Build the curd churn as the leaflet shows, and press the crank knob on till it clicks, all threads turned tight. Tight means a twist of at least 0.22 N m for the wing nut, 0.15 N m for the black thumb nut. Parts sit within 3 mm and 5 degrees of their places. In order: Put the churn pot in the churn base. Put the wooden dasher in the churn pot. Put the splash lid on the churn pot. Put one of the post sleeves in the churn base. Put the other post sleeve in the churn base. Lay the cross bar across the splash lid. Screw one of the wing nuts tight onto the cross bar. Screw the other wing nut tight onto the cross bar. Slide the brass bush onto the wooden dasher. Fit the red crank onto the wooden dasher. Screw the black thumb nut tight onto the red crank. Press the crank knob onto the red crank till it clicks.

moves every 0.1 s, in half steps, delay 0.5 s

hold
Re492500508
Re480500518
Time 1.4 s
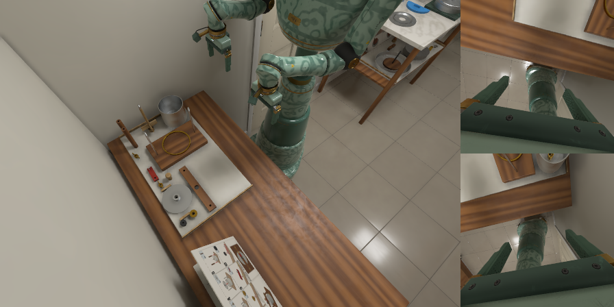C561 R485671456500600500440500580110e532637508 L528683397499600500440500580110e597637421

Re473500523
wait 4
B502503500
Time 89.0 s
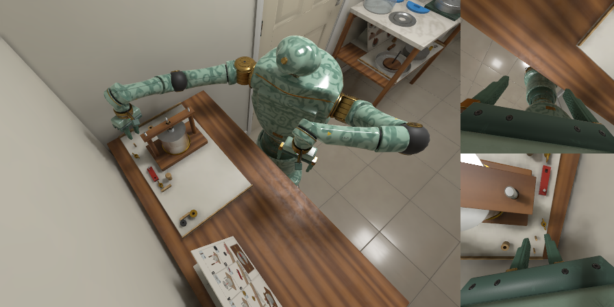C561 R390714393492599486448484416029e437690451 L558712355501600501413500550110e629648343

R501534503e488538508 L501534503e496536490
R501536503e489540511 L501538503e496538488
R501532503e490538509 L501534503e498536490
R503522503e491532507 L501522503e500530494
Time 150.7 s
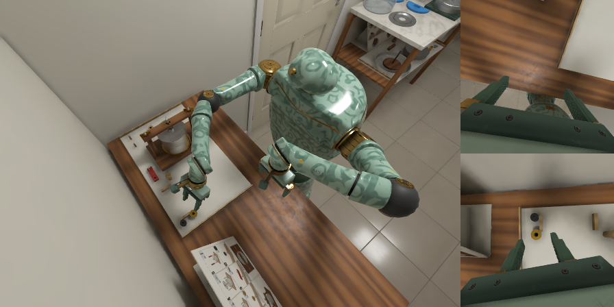C561 R456725317473591468424501565053e476679407 L535702331500600500439500580110e597639295

hold
R497514501
R497530501
R497538501499500502500
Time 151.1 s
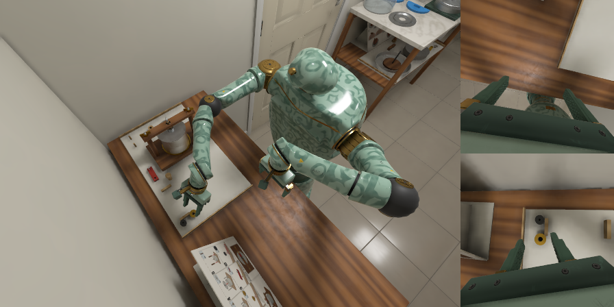C561 R456729314473589464421501562053e476682406 L535702331500600500439500580110e597639295

R499540502
R499536502
R500532500
R502524501
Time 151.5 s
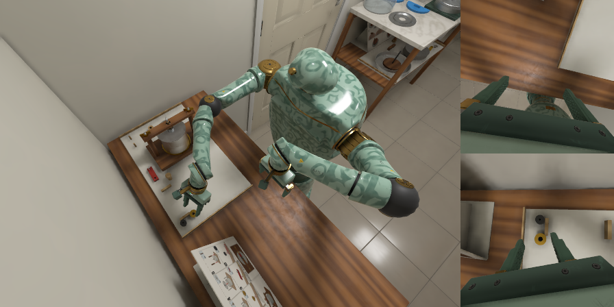C561 R456731314473590464421501561053e476683406 L535702331500600500439500580110e597639295

R502516501
R499508502
hold
hold
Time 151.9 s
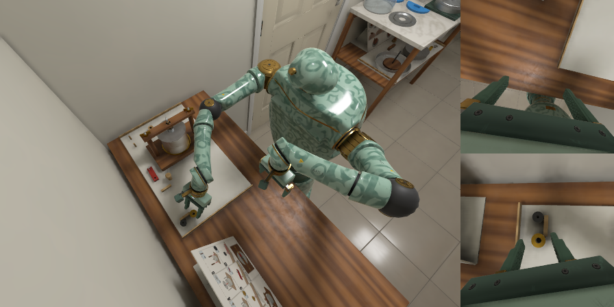C561 R456739315473589464421500561053e476688406 L535702331500600500439500580110e597639295

R502498501502500501460
R502498501502500501460
R502498501500500500460
hold
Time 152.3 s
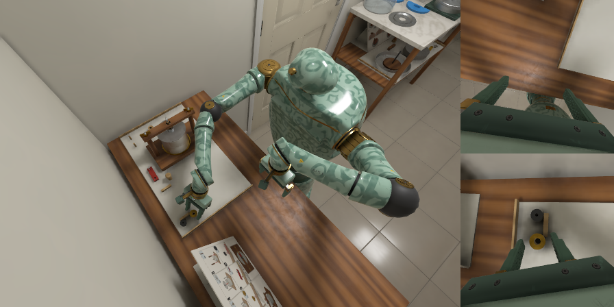C561 R456744315473589464421500561053e476690406 L535702331500600500439500580110e597639295

hold
R500498500500500500460
R500498500500500500490
R502498501500500500490
